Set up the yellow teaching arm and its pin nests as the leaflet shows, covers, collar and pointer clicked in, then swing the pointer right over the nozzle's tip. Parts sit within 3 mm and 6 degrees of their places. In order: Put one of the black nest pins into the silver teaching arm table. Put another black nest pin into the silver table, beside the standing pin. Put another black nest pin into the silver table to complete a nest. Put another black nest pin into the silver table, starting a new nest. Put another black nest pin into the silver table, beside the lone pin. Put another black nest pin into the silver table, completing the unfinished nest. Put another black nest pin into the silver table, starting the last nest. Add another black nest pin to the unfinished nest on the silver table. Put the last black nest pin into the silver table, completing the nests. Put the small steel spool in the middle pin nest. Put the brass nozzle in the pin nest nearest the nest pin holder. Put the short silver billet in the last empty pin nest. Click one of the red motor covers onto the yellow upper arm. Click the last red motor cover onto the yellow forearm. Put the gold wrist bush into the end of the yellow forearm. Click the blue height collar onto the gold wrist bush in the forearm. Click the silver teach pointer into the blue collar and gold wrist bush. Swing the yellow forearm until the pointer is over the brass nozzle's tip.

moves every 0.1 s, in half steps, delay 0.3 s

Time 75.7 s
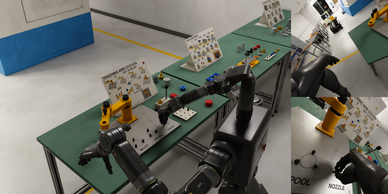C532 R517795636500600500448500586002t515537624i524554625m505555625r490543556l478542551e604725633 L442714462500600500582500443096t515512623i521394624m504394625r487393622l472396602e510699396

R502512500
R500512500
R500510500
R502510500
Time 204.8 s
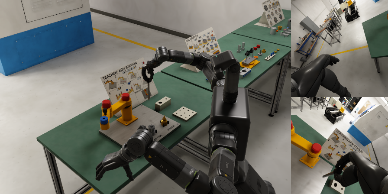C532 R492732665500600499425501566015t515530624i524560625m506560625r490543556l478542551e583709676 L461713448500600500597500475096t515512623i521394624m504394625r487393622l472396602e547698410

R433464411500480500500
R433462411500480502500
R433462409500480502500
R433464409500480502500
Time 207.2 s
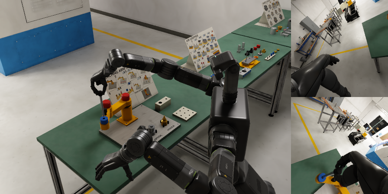C532 R430704585500600500403500524015t515530624i524560625m506560625r490543556l478542551e520685610 L460714448500600500597500475096t515512623i521394624m504394625r487393622l472396602e547698410

R508496506
hold
R504498502
hold
hold
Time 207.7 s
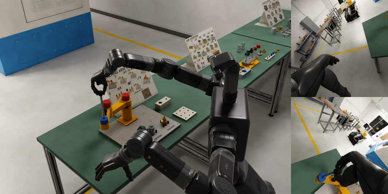C532 R431703585500600500403500524015t515530624i524560625m506560625r490543556l478542551e521686611 L460714448500600500597500476096t515512623i521394624m504394625r487393622l472396602e547698410

R504504500504500502500
R504510502506500504500
R504516502
R504518502
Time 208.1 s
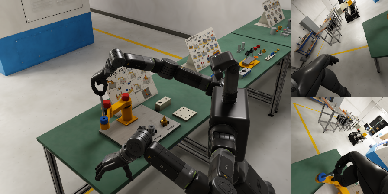C532 R431704585500600500403500524015t515530624i524560625m506560625r490543556l478542551e521686611 L460714448500600500597500475096t515512623i521394624m504394625r487393622l472396602e547698410

R504522502
R504528502
R504538502
R504548502
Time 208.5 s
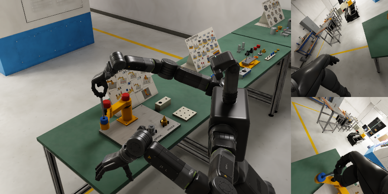C532 R431707585499600503403498524015t515530624i524560625m506560625r490543556l478542551e521687614 L460714448500600500597500475096t515512623i521394624m504394625r487393622l472396602e547698410

R504560502
R502568502
R502572502
R504570502
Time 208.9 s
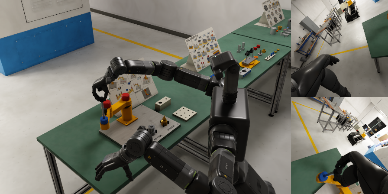C532 R431714585499600503403498524015t515530624i524560625m506560625r490543556l478542551e520692618 L460714448500600500597500475096t515512623i521394624m504394625r487393622l472396602e547698410

R504564502
R504552502
R502538502
R504526502e498522502
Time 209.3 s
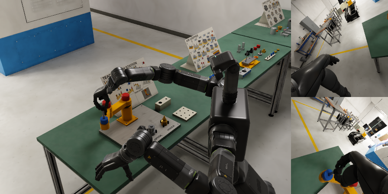C532 R431729585499600503403498524015t515530624i524560625m506560625r490543556l478542551e520699622 L460714448500600500597500475096t515512623i521394624m504394625r487393622l472396602e547698410

R504512502
hold
hold
hold
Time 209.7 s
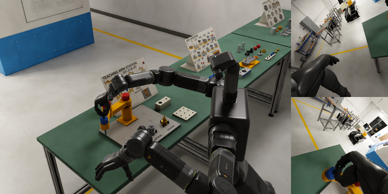C532 R431738585499600503403498524015t515530624i524560625m506560625r490543556l478542551e520704624 L460714448500600500597500475096t515512623i521394624m504394625r487393622l472396602e547698410

R502500502
R502504502
R502508502
R504508502
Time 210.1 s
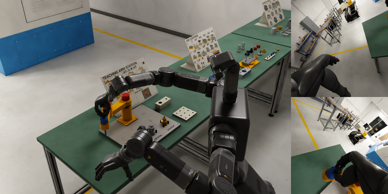C532 R431739585499600502403498524015t515530624i524560625m506560625r490543556l478542551e520705624 L460714448500600500597500475096t515512623i521394624m504394625r487393622l472396602e547698410

R504510502i497486494m500486493
R504510502
R502510502
R502512502
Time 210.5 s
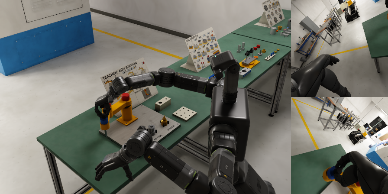C532 R431741585499600502403498524015t515530624i524560625m506560625r490543556l478542551e520706624 L460714448500600500597500475096t515512623i521394624m504394625r487393622l472396602e547698410

hold
hold
R502508502t501524492i497488496m499488495
Rt500511497i499495498m500494498
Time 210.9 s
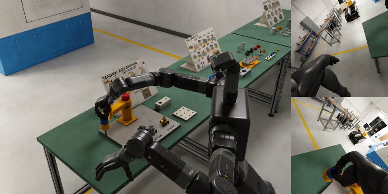C532 R431741585498600502403498524015t515530624i524559625m506560625r490543556l478542551e520706624 L461714448500600500597500475096t515512623i521394624m504394625r487393622l472396602e547698410

Rt500499500i501500500m501500500
Ri500501500m500501500
Rt500499500i500502500m500502500
R504502502t500499500i499502500m500502500
R504494502t500497500i500504500m500504500
R502484502t500491500i500510500m500510500r500498504l500498504
R502472502498500498500t500488500i500514500m500513500l500499503
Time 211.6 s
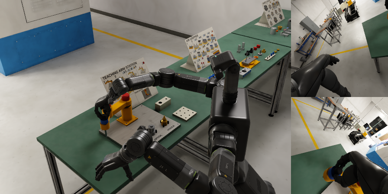C532 R431742585499600502403498524019t515527624i525561625m506562625r490543556l478542551e520707624 L460714448500600500597500475096t515512623i521394624m504394625r487393622l472396602e547698410

R502464504494502498500t500492500i499511500r500498507l501498506
R502462512494512498500r500499504
R502466524498526500500r500500504l500500503
R503478544500536500500r500500502l500500502
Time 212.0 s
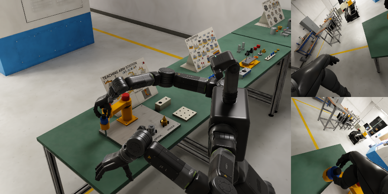C532 R431740585499600502403499524037t515520624i525571625m507572625r490542559l478540554e520706624 L460714448500600500597500475096t515512623i521394624m504394625r487393622l472396602e547698410

R503492562500540500500r500500502l500500502
R501500574500540500500r500500502
R501504572500540500500
R501510554500538500500r500499501
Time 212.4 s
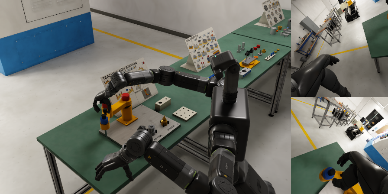C532 R431734589500600500407500538046t515516624i524577625m507577625r490541564l478540558e520702623 L460714448500600500597500475096t515512623i521394624m504394625r487393622l472396602e547698410

R502514530500532500500
R504514512502522500500
R504508506
R502502504500504500500
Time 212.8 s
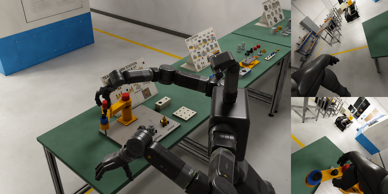C532 R431735602500600499421500561046t515516624i524577625m507577625r490541566l478539559e520701624 L460714448500600500597500475096t515512623i521394624m504394625r487393622l472396602e547698410

hold
hold
hold
hold
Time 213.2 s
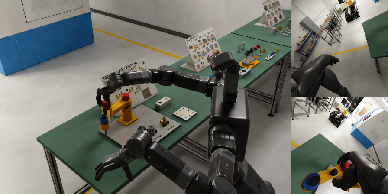C532 R431738604500600500428500569046t515516624i524577625m507577625r490540566l478539559e519702622 L460714448500600500597500476096t515512623i521394624m504394625r487393622l472396602e547698410

R504504500t500505500i500496500m500495500
R504512502
R504522504t500505500i500496500m500495500
R502526504t500504500i500496500m500495500
R502524502t500504500i500496500m500495500
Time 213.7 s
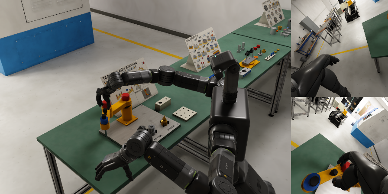C532 R431738604500600500428500569044t515517624i524576625m507576625r490540566l478539559e519702622 L460714448500600500597500475096t515512623i521394624m504394625r487393622l472396602e547698410

R502520502t500504500i500496500m500495500
Rt500504500i500496500m500495500
R504502502t500504500i500496500m500495500
Rt500504500i500496500m500495500
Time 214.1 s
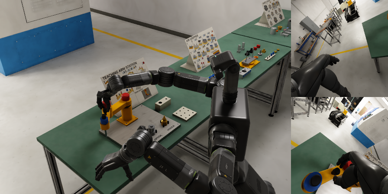C532 R431743604500600500428500569032t515523624i524570625m507569625r490540566l478539559e519705623 L460714448500600500597500475096t515512623i521394624m504394625r487393622l472396602e547698410

Rt500504500i500496500m500494500
Rt500504500i500496500m500499500
Rt500499500i500496500
Rt500501500i500500501m500498499
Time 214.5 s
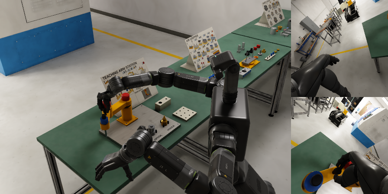C532 R431744604500600500428500569022t515527624i524565625m507563626r490540566l478539559e519706624 L460714448500600500597500475096t515512623i521394624m504394625r487393622l472396602e547698410

Rt501513497i499496499m499492497r500501499l501500499
Rt502523493i498491497m499488495r500500497l501500497
Rt502523492i498490496m499488495
Rt502523492i499489496m499487495r500500497l501500497
Rt502523492r500500497l500500498
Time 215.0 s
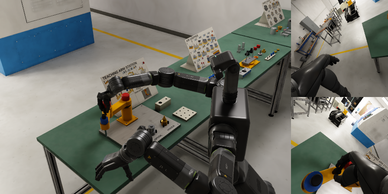C532 R431744604500600500428500569018t515529625i524563626m507561626r490540566l479539559e519706624 L460714448500600500597500475096t515512623i521394624m504394625r487393622l472396602e547698410

R510496500500494500500r500500497l500500498
R518496496500488500500i498489496r500500497l500500498
R532498491500480500500
R546498487500474500500r500501497l500501498
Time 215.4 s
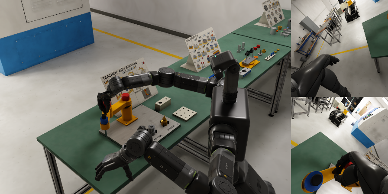C532 R431744604500600500428500569016t515530624i524562625m505560626r490540562l479539556e519706624 L460714448500600500597500475096t515512623i521394624m504394625r487393622l472396602e547698410

R558496487500468500500e529512560
R564496491500464500500t501524491i498487495m500488494l500501498
R564498495500460500500t501526490m500487494r499501499
R564498499498460500500t501529488i497485494m500486493l500501499
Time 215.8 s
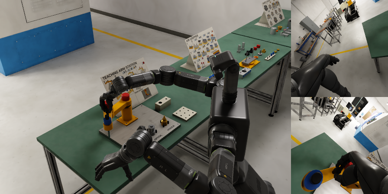C532 R436744602500600500420500560015t516531624i524562625m505559626r491540559l479540553e522706631 L460714448500600500597500475096t515512623i521394624m504394625r487393622l472396602e547698410

R566496501498460498500t501530487i497484494m500485492r500501499
R566496503500460498500t501530488r500501499
R564496507500460500500r500502499
R562496509500460500500m499485493
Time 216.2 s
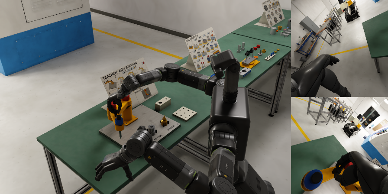C532 R448744600500600500407500537015t516531624i524562625m505559626r490541557l478541551e530708644 L460714448500600500597500476096t515512623i521394624m504394625r487393622l472396602e547698410

R558496513498462500500
R552498515498466498500
R544498515500472498500
R536496513500478500500
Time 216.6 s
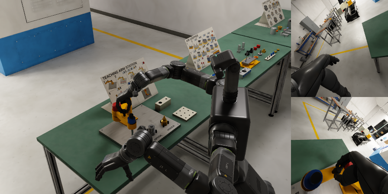C532 R460744600500600501401500511015t516531624i524562625m506559626r490543556l478542551e539710654 L460714448500600500597500475096t515512623i521394624m504394625r487393622l472396602e547698410

R524496510500484500500
R514498508498490500500
hold
R504498504500498500500
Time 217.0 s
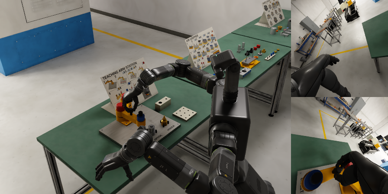C532 R469744602500600501400500491014t516531624i524563625m505559626r490543556l478542551e547711661 L460714448500600500597500475096t515512623i521394624m504394625r487393622l472396602e547698410

hold
Rt500529488i497483494
hold
Rt499515495i498491497m501493497
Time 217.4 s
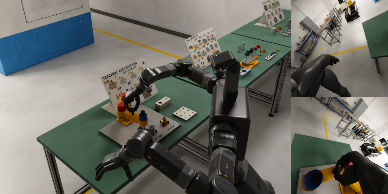C532 R470744603500600500401500486014t516531624i524563625m505559626r490543556l478542551e549712663 L460714448500600500597500475096t515512623i521394624m504394625r487393622l472396602e547698410

Rt501500500i499500500m500499500
R500500502t500499500i500501500m500501500
Rt500499500i500501500m499501500
R502500500t499499500i500502500m500502500
Rt500498500i500503500m500503500
R502496500t499492500i500508500m500511500r500498503l500500502
R502488502t499488500i500513500m501516500r500497504l500499503
R502476502i500510500r500498506l501497504
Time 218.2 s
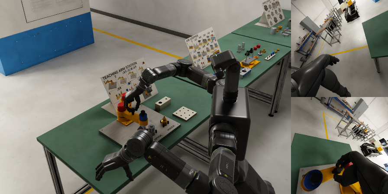C532 R471744603500600500401500486020t516528625i524565626m504561626r490543556l478542551e549712663 L460714448500600500597500475096t515512623i521394624m504394625r487393622l472396602e547698410

R502466502i499504500l501498505
R502468502500506500500m501502499l500500503
R500478502500518500500r500500502l500500503
R500488502500530500500r500500502
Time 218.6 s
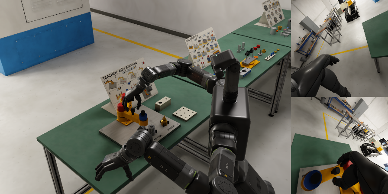C532 R471742603500600500401500486045t515517625i524578626m505577626r490540561l479539555e549711662 L460714448500600500597500475096t515512623i521394624m504394625r487393622l472396602e547698410

R502494502500534500500r500500502
R502494502500536500500r500500502l500500501
R502492502500538500500
R502492502500540500500
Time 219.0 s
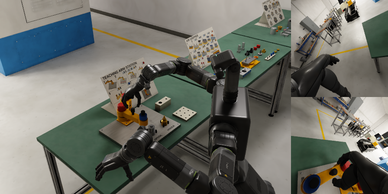C532 R470738603500600500400500500046t515516625i523577626m506578625r490540564l478539559e547708661 L460714448500600500597500476096t515512623i521394624m504394625r487393622l472396602e547698410

R502494502500540500500
R502494502500540500500
R502494502500542500500
R502496502500542500500
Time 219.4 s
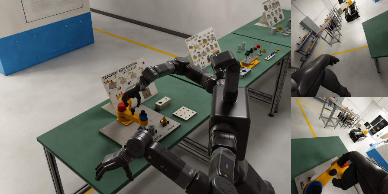C532 R471737603500600500403500526046t515516625i523577626m506578625r490540566l478539559e544706658 L460714448500600500597500475096t515512623i521394624m504394625r487393622l472396602e547698410

R500498502500542500500
R502500502500540500500e478484472 Le502500500
R502502500500538500500e480476472
R502502502500538500500e486466476
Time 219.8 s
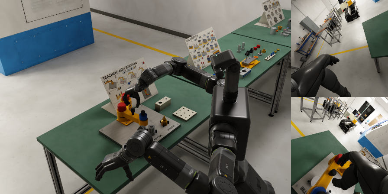C532 R471736603500600500415500552046t515516625i523577626m506578625r490540566l478539559e539704654 L460714448500600500597500475096t515512623i521394624m504394625r487393622l472396602e547698410

R502502502500538500500e484462470
R502500502500536500500e486460470
R502504502500534498500e488470474
R502500502500524500500e492476480
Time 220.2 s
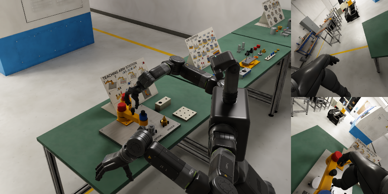C532 R470737603500600500431500573046t515516625i523577626m506578625r490540566l478539559e535700649 L460714448500600500597500475096t515512623i521394624m504394625r487393622l472396602e547698410

R502500502500514500500
hold
hold
R504504500t500503500i500496500m500498500
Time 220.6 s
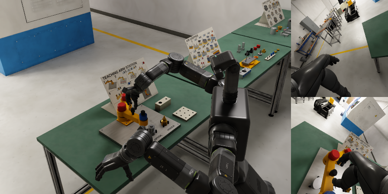C532 R470737603500600500448500585046t515516625i523577626m506578625r490540566l478539559e533694644 L460714448500600500597500475096t515512623i521394624m504394625r487393622l472396602e547698410

R504512498t500505500i500494500m500495500e498492494
R504522498t500505500i500494500e502484496
R502526500t500505500i500494500m500495500e504480496
R502526502t500505500i500494500m500495500e502486496
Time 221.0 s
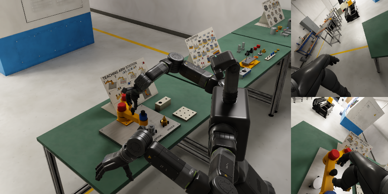C532 R471738603500600500448500586043t515517625i523575626m506576625r490540566l478539559e533693644 L460714448500600500597500475096t515512623i521394624m504394625r487393622l472396602e547698410

R502520502t500504500i500494500m500495500e500492496
Rt500505500i500494500m500495500e500496498
Rt500505500i500494500m500495500
Rt500505499i500498499m500495500
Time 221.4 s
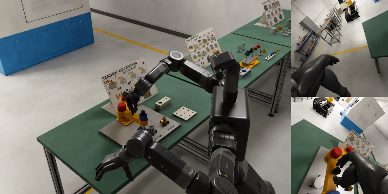C532 R471743603500600500448500586030t515524625i523567626m506570625r490540566l478539559e533690643 L460714448500600500597500475096t515512623i521394624m504394625r487393622l472396602e547698410

Rt500505500i500499499m500495500
Rt500502500m500495500
Rt500501500i500498500m500499500
Rt501511496i499493498m500495497r500500499l501500499
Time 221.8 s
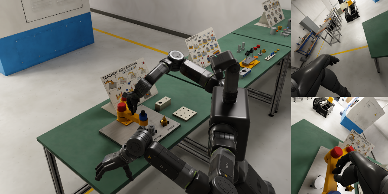C532 R471744603500600500448500586020t515529624i524563626m506564625r490540566l478539559e533690643 L460714448500600500597500475096t515512623i521394624m504394625r487393622l472396602e547698410

Rt502522492i498487496m500490495r500500497l501500497
Ri498488496
R502498502t502521493i498488496m499490496r500500497l501500497
Rt502522493m499489496r500500497l501501498
Rt502522492i498487496l501501498
R510498504500494500500t502523492r500500497l500500498
